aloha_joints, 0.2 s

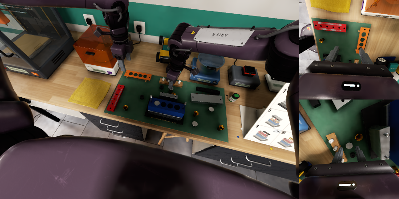R joints 102 0 -122 67 -65 23 84, 553 -3 834, 0 0 -100, -97 26 0, 40. L joints 125 36 -130 93 -71 27 51, 531 240 946, 0 0 -100, 100 0 0, 66. Torso joints 664. Base. Camera 122 18 1359, 49 12 -86, 24 -97 0
[2.180, 0.632, -2.270, 1.615, -1.237, 0.463, 0.895, 0.60, 1.782, 0.005, -2.122, 1.171, -1.132, 0.401, 1.462, 0.36, 0.664, 0.000, 0.000, 0.000]

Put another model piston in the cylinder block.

[2.180, 0.631, -2.270, 1.614, -1.237, 0.463, 0.895, 0.60, 1.766, 0.003, -2.127, 1.165, -1.123, 0.391, 1.461, 0.36, 0.664, 0.000, 0.000, 0.000]
